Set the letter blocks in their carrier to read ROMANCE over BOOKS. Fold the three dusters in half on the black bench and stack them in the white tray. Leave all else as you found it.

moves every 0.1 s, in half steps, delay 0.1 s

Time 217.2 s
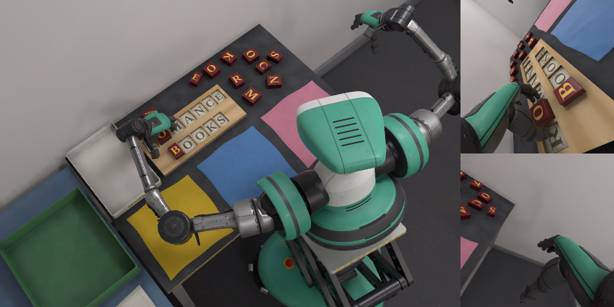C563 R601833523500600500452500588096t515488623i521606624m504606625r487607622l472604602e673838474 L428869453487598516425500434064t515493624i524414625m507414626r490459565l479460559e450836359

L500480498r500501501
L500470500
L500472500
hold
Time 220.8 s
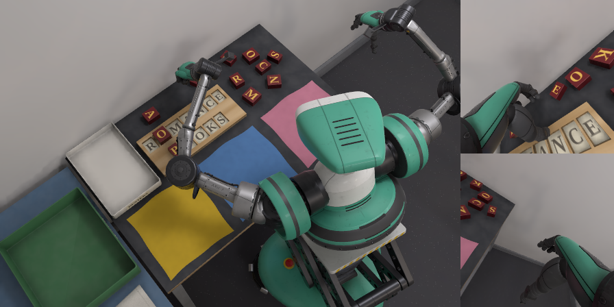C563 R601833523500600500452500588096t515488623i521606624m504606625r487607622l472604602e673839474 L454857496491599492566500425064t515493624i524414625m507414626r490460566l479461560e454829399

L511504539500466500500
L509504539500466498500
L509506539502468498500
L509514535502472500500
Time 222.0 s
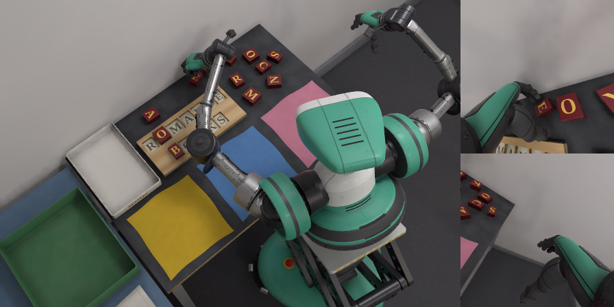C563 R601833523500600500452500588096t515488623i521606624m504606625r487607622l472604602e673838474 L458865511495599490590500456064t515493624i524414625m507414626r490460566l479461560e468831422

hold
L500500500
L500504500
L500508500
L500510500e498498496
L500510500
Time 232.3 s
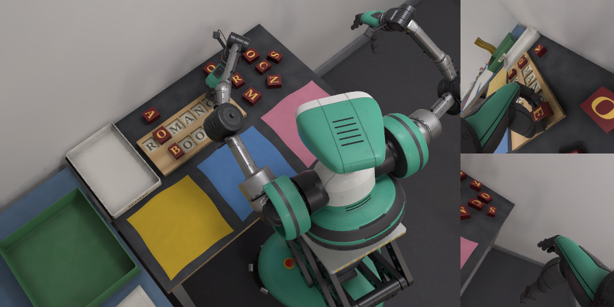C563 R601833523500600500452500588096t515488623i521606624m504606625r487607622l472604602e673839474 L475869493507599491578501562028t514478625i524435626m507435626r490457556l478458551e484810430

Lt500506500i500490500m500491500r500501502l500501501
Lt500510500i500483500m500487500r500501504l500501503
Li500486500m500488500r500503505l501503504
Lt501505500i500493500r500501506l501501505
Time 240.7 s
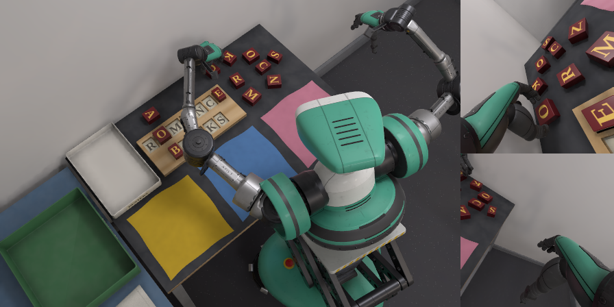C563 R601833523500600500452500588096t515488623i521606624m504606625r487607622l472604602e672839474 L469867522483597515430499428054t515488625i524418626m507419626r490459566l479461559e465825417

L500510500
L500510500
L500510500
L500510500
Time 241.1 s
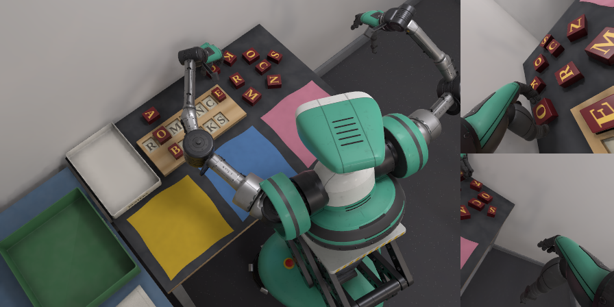C563 R601833523500600500452500588096t515488623i521606624m504606625r487607622l472604602e672839474 L469870522483597515430499428054t515488625i524418626m507419626r490459566l479461559e465826417

L500508500
L500506500
L502506500
hold
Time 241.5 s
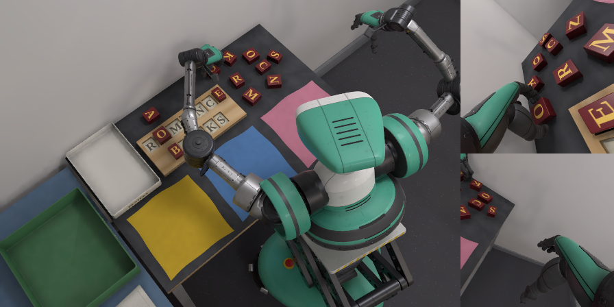C563 R601833523500600500452500588096t515488623i521606624m504606625r487607622l472604602e672839474 L469872522483597515430499428054t515488625i524418626m507419626r490459566l479461559e465827417

L500502498
hold
hold
L500498500t500499500i500501500m500502500
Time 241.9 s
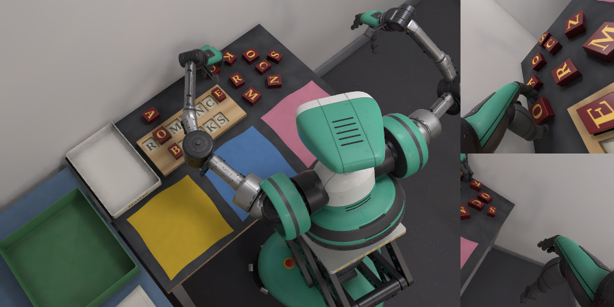C563 R601833523500600500452500588096t515488623i521606624m504606625r487607622l472604602e672839474 L469872522483597515430499428054t515488625i524418626m507419626r490459566l479461559e465827417

Lt500493500i500507500m500506500
Lt500489500i500511500
Li500505500m500506500
Lt500501500m500506500
Lt500495499i499503499m500503499r500500499
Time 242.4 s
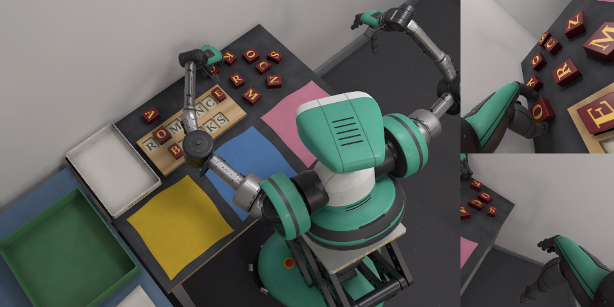C563 R601833523500600500452500588096t515488623i521606624m504606625r487607622l472604602e672839474 L469872522483597515430499428043t515482625i524424626m507424626r490459566l479461559e465827417

Lt501488498i499507499m499506498r500500497l500500498
Lt501480496i499509499m499507497
Lr500500497l501500497
Lt501481496i499510498m500509497r500500497
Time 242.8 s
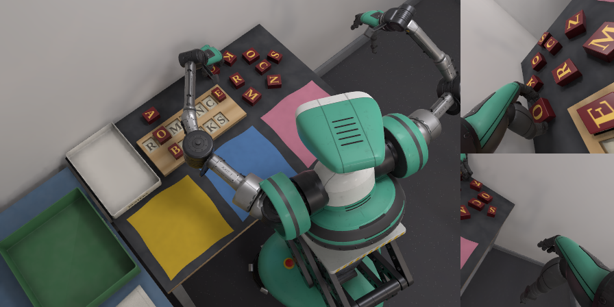C563 R601833523500600500452500588096t515488623i521606624m504606625r487607622l472604602e672839474 L469872522483597515430499428041t515482625i523425626m506426626r490459563l479461557e465827417

Ll501499498
Lr499500497l500500498
hold
Lr500500497l500500498
hold
Lr500499497l500499498
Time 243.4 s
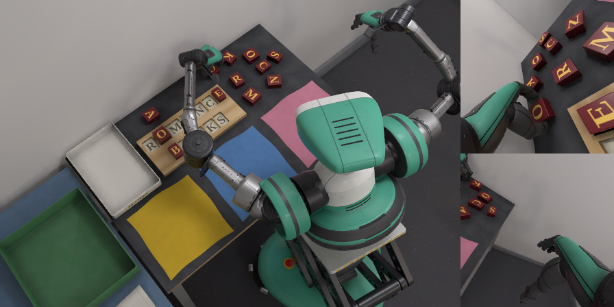C563 R601833523500600500452500588096t515488623i521606624m504606625r487607622l472604602e672839474 L469872522483597515430499428041t515482625i523426625m506426625r490460559l479460554e465827417

hold
hold
L500486500r500499499l500499499
L500468500e504480502
L502448496500496500500
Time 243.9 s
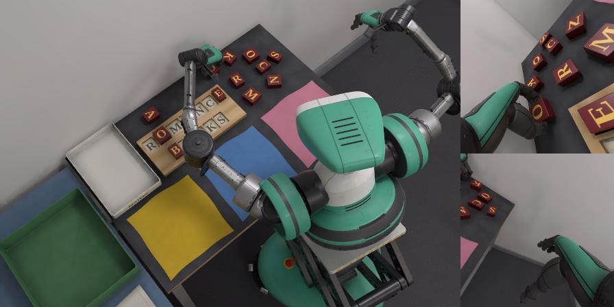C563 R601833523500600500452500588096t515488623i521606624m504606625r487607622l472604602e672839474 L468871522483597515430499428041t515482625i523426625m506426625r490458556l478459552e465827417

L501434492500492500500m500509498r499498499
L499446486500482500500
L497470480500474500500
L496488474500468500500
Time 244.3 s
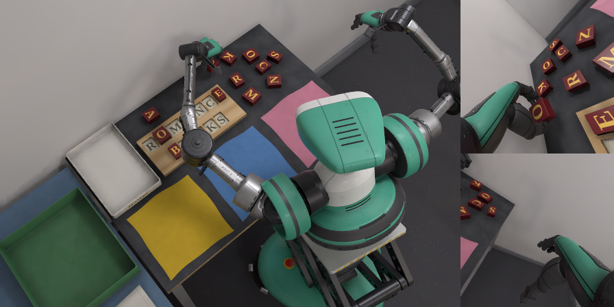C563 R601833523500600500452500588096t515488623i521606624m504606625r487607622l472604602e672839474 L468859520482597513438499422041t515482625i523426625m507426625r490457556l478458551e464820415

L498494474500468500500
L498494474500468498500e486476467
L498494476500468498500e492470472
L498494476498468500500e494474472
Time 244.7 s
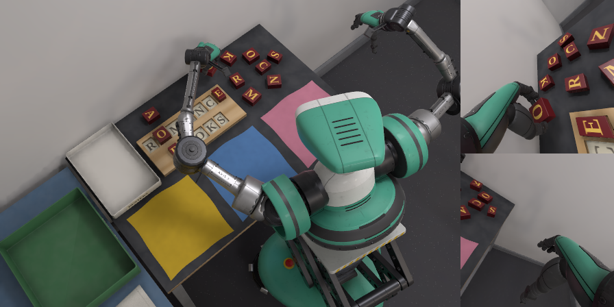C563 R601833523500600500452500588096t515488623i521606624m504606625r487607622l472604602e672839474 L468858515480598509458499409041t515482625i523426625m507426625r489457556l478458551e460816407

L498490474500468500500
L498496474498468500500
L496492476500468500500
L498494478500470500500
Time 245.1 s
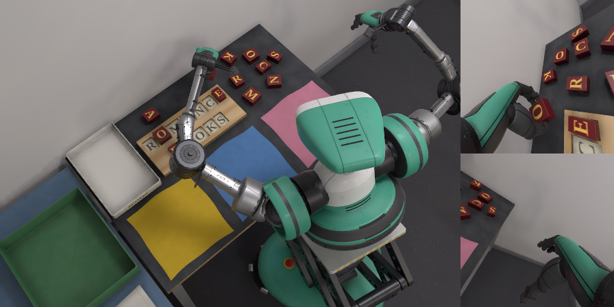C563 R601833523500600500452500588096t515488623i521606624m504606625r487607622l472604602e672839474 L467857509478598503481499402041t515482625i523426625m507426625r489457556l478458551e459811402

L499494480500474500500
L499494484498478500500
L499498488498484500500
L499498492500490500500
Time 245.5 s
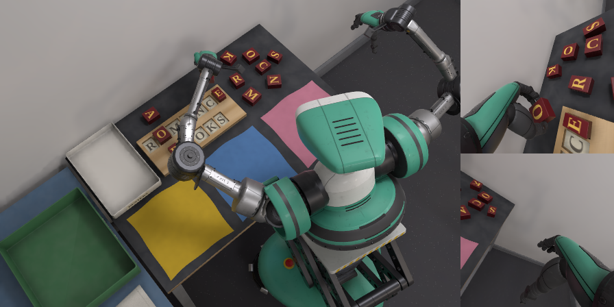C563 R601833523500600500452500588096t515488623i521606624m504606625r487607622l472604602e672839474 L467856505478598499500499400041t515482625i523426625m507426625r489457556l478458551e459808399

L500498496500494500500
L500498498
hold
hold
L499502488500496500500e499492490
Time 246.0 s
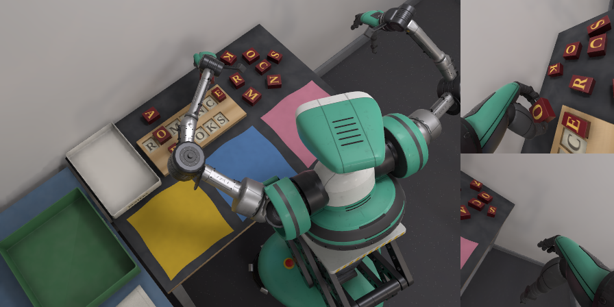C563 R601833523500600500452500588096t515488623i521606624m504606625r487607622l472604602e672839474 L466856504478598498504499400041t515482625i523426625m507426625r489457556l478458551e459808398

L498506478500490500500
L498502476500482502500
L496498476500474502500
L496496478500468500500
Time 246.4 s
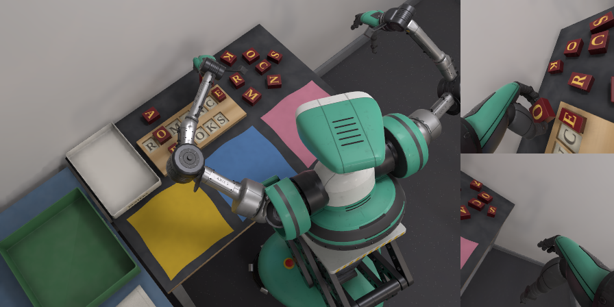C563 R601833523500600500452500588096t515488623i521606624m504606625r487607622l472604602e672839474 L466857501478598497511499401041t515482625i523426625m507426625r489457556l478458551e458806396

L496494478498466500500
L498494476498466500500
L498494476500468500500e508482499
L498496476500468500500
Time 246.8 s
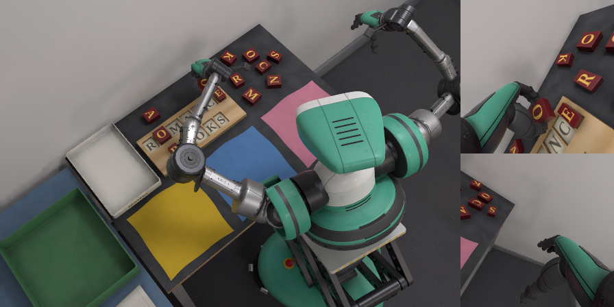C563 R601833523500600500452500588096t515488623i521606624m504606625r487607622l472604602e672839474 L465856496480598491535499406041t515482625i523426625m507426625r489457556l478458551e459804395

L496494476500466500500
L496496476498466500500
L498498476498468500500
L498498476498468502500
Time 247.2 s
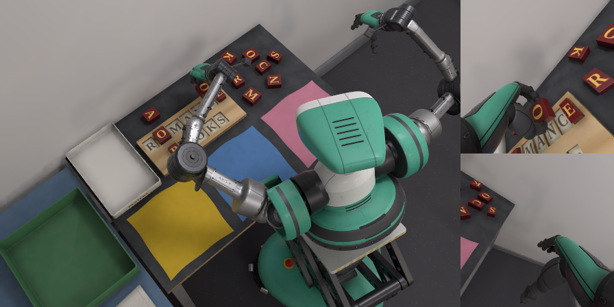C563 R601833523500600500452500588096t515488623i521606624m504606625r487607622l472604602e673838474 L465855490483598487557499418041t515482625i523426625m507426625r489457556l478458551e460801395

L496496476500466502500
L496496476500466500500e511486507
L496496476498466500500
L496496476498466500500
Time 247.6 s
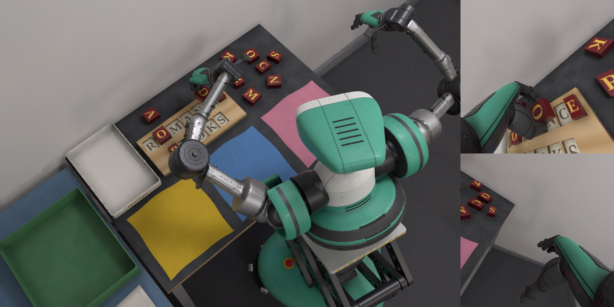C563 R601833523500600500452500588096t515488623i521606624m504606625r487607622l472604602e673838474 L464855485486598483576499435041t515482625i523426625m507426625r489457556l478458551e462799396

L496498476500466500500
L496498476500468500500
L496498476498468500500
L498500476498466500500
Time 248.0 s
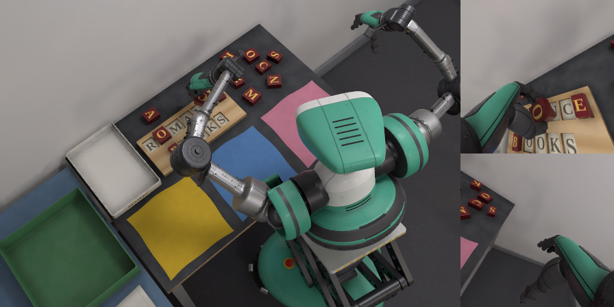C563 R601833523500600500452500588096t515488623i521606624m504606625r487607622l472604602e673838474 L463854480491598480590499456041t515482625i523426625m507426625r489457556l478458551e463798397

L498500476500466500500e509492507
L496500476500468500500
L494500476498468500500
L496502476498466500500
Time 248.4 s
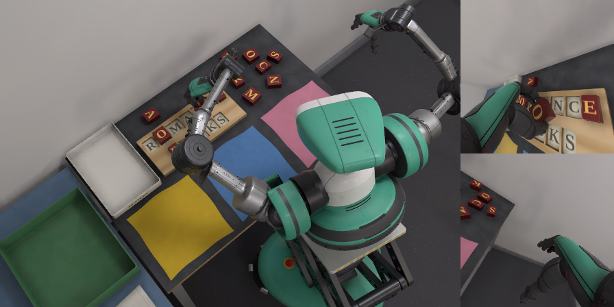C563 R601833523500600500452500588096t515488623i521606624m504606625r487607622l472604602e673839474 L463854475496598478598499480041t515482625i523426625m507426625r489457556l478458551e464797399

L496502476500466500500
L496500476500468500500
L496500474498466500500
L496502474498466500500
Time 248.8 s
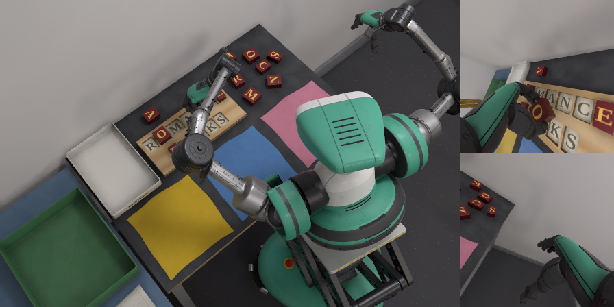C563 R601833523500600500452500588096t515488623i521606624m504606625r487607622l472604602e673839474 L462855469502598478600499505041t515482625i523426625m507426625r489457556l478458551e464798399

L496504476500468500500e500500500
L496504476500468500500e500500500
L496502476498466500500e498504500
L496502476498466500500e498502498
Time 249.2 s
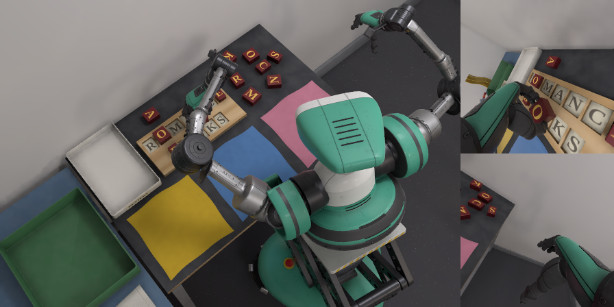C563 R601833523500600500452500588096t515488623i521606624m504606625r487607622l472604602e672839474 L461856464507597479595499530041t515482625i523426625m507426625r489457556l478458551e464798399

L496504474500466500500e500496494
L496504474500466500500e501492492
L496506476500468500500e502494494
L497516480500476500500e498500494
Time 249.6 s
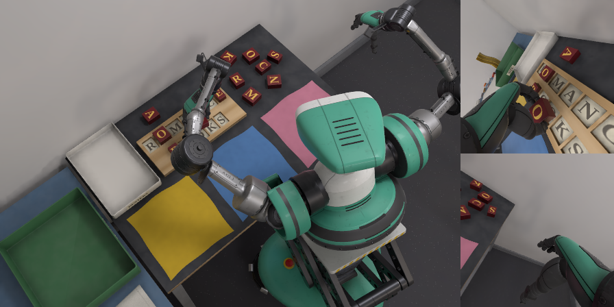C563 R601833523500600500452500588096t515488623i521606624m504606625r487607622l472604602e673839474 L461857459512597481584500554041t515482625i523426625m507426625r489457556l478458551e464798399

L499530482498484498500e492510495
L499536486e492512497
L499534490500498500500
L500522496
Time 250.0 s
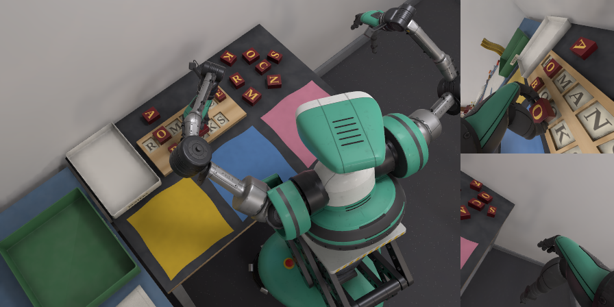C563 R601833523500600500452500588096t515488623i521606624m504606625r487607622l472604602e673839474 L460862455515597482577499564041t515482625i523426625m507426625r489457556l478458551e463799398

L500512498
hold
hold
hold
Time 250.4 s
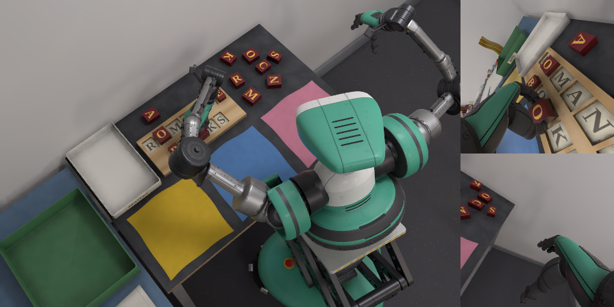C563 R601833523500600500452500588096t515488623i521606624m504606625r487607622l472604602e672839474 L460866454515597483577500564041t515482625i523426625m507426625r489457556l478458551e462800397

L500502500
L498506500502500502500
L498508500504502504500
hold
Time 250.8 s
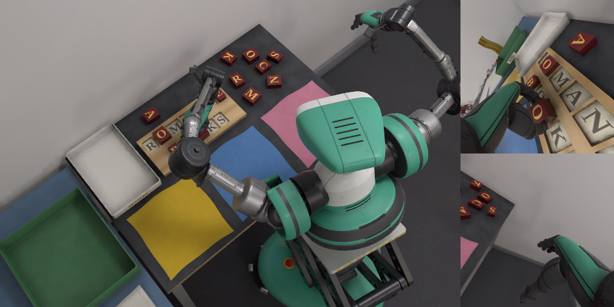C563 R601833523500600500452500588096t515488623i521606624m504606625r487607622l472604602e672839474 L460867454514598484577500564041t515482625i523426625m507426625r489457556l478458551e462800397

L500502498
L500504498
L500506500
L500506500
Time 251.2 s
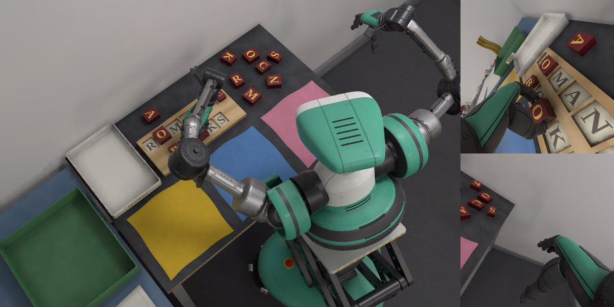C563 R601833523500600500452500588096t515488623i521606624m504606625r487607622l472604602e672839474 L460868454513598485577500563041t515482625i523426625m507426625r489457556l478458551e461801397

L500506500
L500506498
L500498500
hold
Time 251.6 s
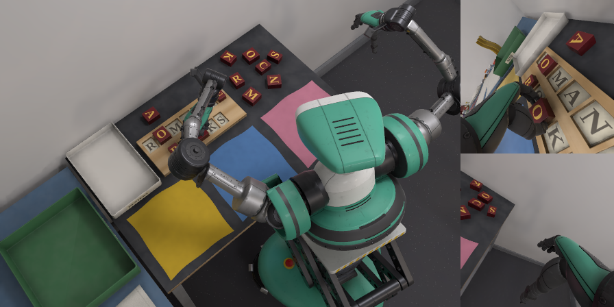C563 R601833523500600500452500588096t515488623i521606624m504606625r487607622l472604602e672839474 L460869454513598485577500564041t515482625i523426625m507426625r489457556l478458551e461801397

hold
hold
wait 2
Lt501484497i500508499m499507498
L502500498t500493499i500503499m500503499
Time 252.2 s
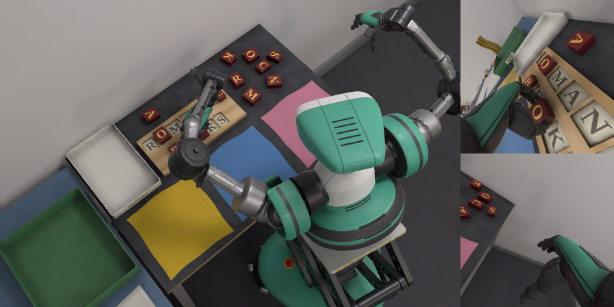C563 R601833523500600500452500588096t515488623i521606624m504606625r487607622l472604602e672839474 L460869454513598485577500564041t515482625i523426625m507426625r489457556l478458551e461801397

Lt500501500i500499500m500499500
Lt500501500
Lt500502500i500498500m500498500
Lt500502500i500498500m500498500
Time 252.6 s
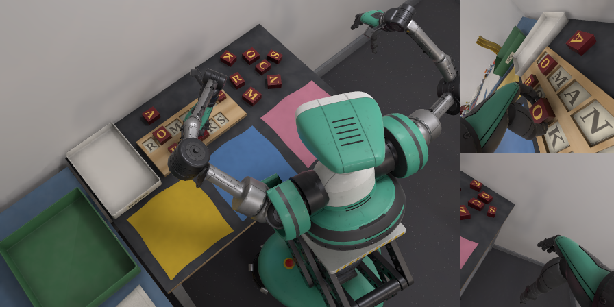C563 R601833523500600500452500588096t515488623i521606624m504606625r487607622l472604602e672839474 L460869454513598485577500563044t515484625i524425625m507424626r489457556l478458551e461801397

Lt500504500i500495500m500495500
Lt500505500i500494500m500494500r500501502l500502504
Lr500502506l500501503
Lt500502500r500502504l501502506
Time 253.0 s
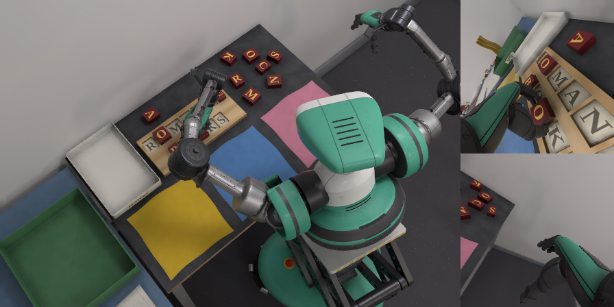C563 R601833523500600500452500588096t515488623i521606624m504606625r487607622l472604602e672839474 L460869454513598485577500564052t515487625i524420625m507420626r489457556l478459552e461801397

Lr500502506
Lr500501505l501501504
Lr500501505
Lr500500502
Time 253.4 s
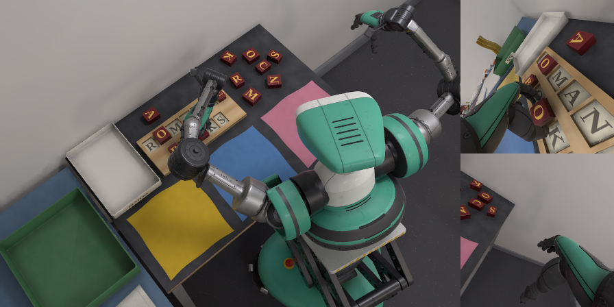C563 R601833523500600500452500588096t515488623i521606624m504606625r487607622l472604602e672839474 L460869454513598485577500564057t515489625i524418625m507417626r490460563l478461558e461801397

L500498500r500500501l500500501
L500486500
L502470502
L509460509500508500500t500499500
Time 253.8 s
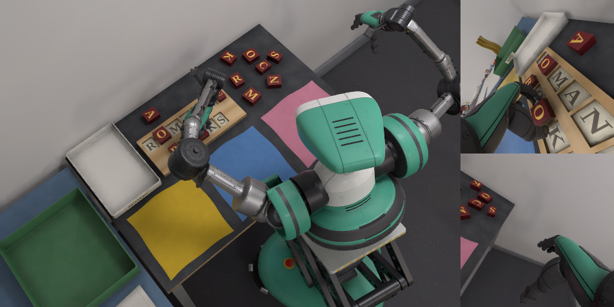C563 R601833523500600500452500588096t515488623i521606624m504606625r487607622l472604602e672839474 L460868454513598484577500563057t515489625i524418625m507417626r490460566l478461559e461801397

L517460519500520500500l501500500
L522470527500526500500
L526484530500530500500
L526492532500532500500
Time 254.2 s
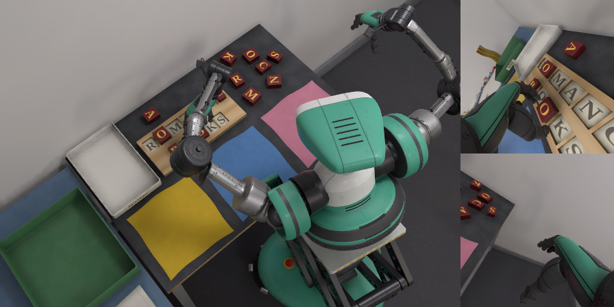C563 R601833523500600500452500588096t515488623i521606624m504606625r487607622l472604602e672839474 L463860458511598483584499554056t515489625i524418625m507417626r490460566l479461560e463798398

L526492532500532500500
L526492532500530500500e517488517
L528492530500530500500e517488517
L526492528500528500500e513492513
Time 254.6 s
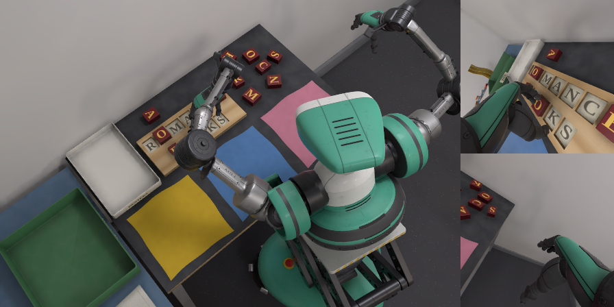C563 R601833523500600500452500588096t515488623i521606624m504606625r487607622l472604602e672839474 L469858465507598480595500532056t515489625i524418625m507417626r490460566l479461560e467796402

L522494525500526500500e511494511
L515496519500520500500
L511496513502514500500
L509496509502508500500
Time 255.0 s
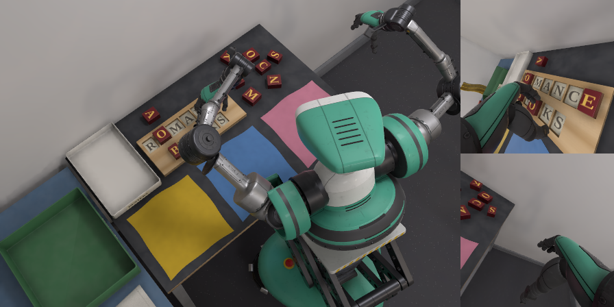C563 R601833523500600500452500588096t515488623i521606624m504606625r487607622l472604602e672839474 L473857470503598479599500514056t515489625i524418625m507417626r490460566l479461560e469795405

L504498506500506500500
hold
hold
L511504511502502500500t500499500i500502500m500502500
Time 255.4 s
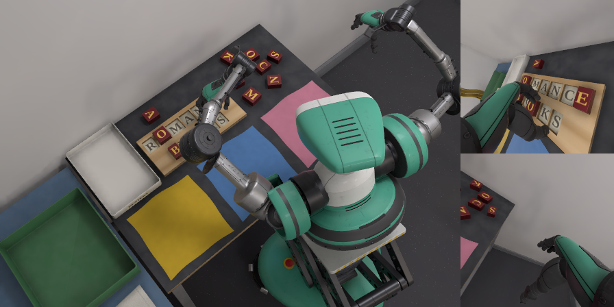C563 R601833523500600500452500588096t515488623i521606624m504606625r487607622l472604602e672839474 L474857472502598479600500509056t515489625i524418625m507417626r490460566l479461560e470795406

L522506525502506500500t500496500i500505500m500505500
L526504530500516500500m500505500
L526498528500526500500t500495500i500505500m500506500
L526496528500532500500t500496500
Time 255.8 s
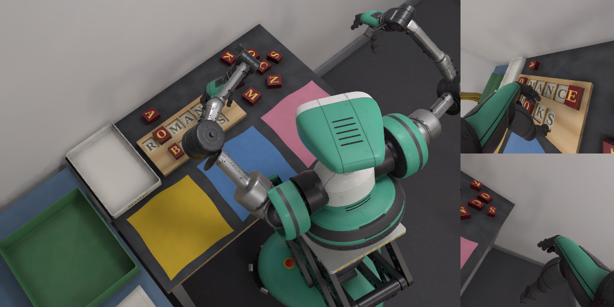C563 R601833523500600500452500588096t515488623i521606624m504606625r487607622l472604602e672839474 L478858476501598479600500503049t515486625i524422625m507421626r490460566l479461560e472795409

L526496528500534500500t500498499i500501500m500502499e510492505
L526496530500534500500t501492499i500504500m500504499r500500499l500500499
L526494530502532500500t500499500i500501500m500501500r501500500l500499500
L526496530502532498500t500493500i500504500m500503500r500500499l500500499
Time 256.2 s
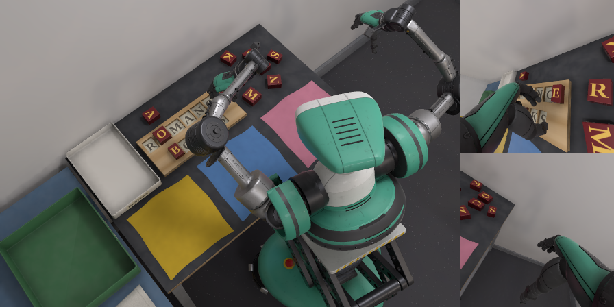C563 R601833523500600500452500588096t515488623i521606624m504606625r487607622l472604602e672839474 L483857483496598479598500478041t515481624i524425625m507426625r490460566l479461559e474794411

L526496530502534498500t500502500i500499500m500498500r500500501l500500501
L526496530502534500500t500502500
L526496530502534500500
L526496530500532500500e508496505
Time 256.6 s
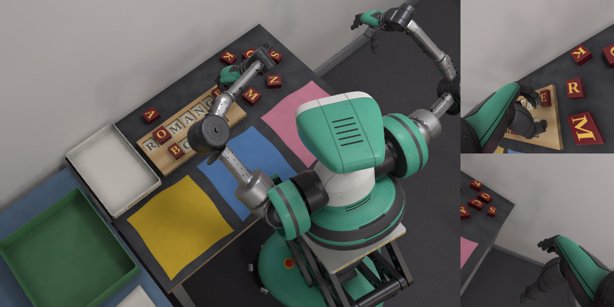C563 R601833523500600500452500588096t515488623i521606624m504606625r487607622l472604602e672839474 L489856490491598481589499455038t515479624i524426625m507426625r490460566l478461560e475795413

L526496530500532500500
L526496530502534500500
L526498528502534498500
L526498528502532498500
